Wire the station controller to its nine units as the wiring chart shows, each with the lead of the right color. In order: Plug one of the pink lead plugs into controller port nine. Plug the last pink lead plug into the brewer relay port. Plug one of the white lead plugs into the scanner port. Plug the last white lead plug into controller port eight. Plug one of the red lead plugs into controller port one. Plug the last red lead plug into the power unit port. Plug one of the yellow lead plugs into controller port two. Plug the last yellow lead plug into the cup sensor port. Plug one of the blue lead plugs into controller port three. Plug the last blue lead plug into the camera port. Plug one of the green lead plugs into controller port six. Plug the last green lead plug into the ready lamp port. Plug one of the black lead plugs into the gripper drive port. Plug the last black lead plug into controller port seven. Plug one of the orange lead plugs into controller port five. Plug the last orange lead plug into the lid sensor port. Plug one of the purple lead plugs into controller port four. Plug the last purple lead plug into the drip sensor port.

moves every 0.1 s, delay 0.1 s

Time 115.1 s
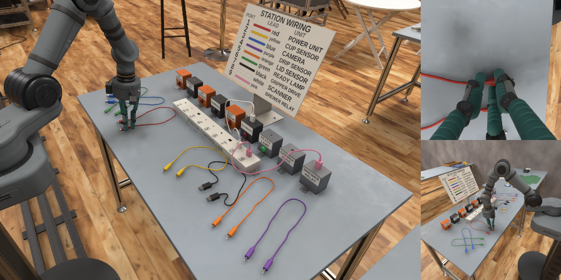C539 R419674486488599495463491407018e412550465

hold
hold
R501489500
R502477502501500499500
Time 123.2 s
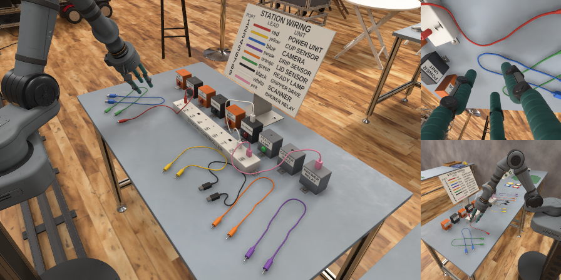C539 R429646517515591540446541427045e398537453

R475509479481489511500
R476509476480490509500
R479509476481491508500
R482508477483492506500
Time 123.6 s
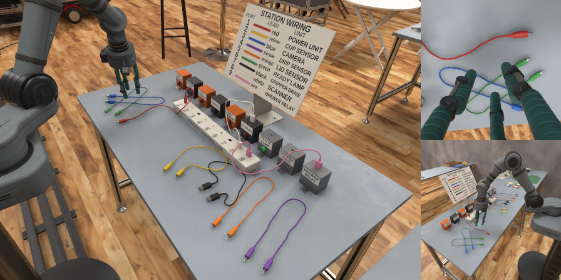C539 R419649510497598518453515413045e399539457

R487507482486494504500
R490505487490496503500
R494503493495498502500
hold
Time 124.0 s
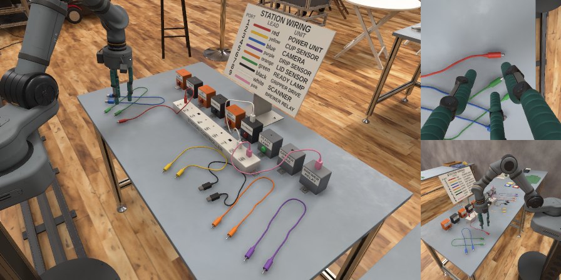C539 R412652502489599496462492408045e400543462

hold
hold
R503512497500499500487
R505524494499498500500
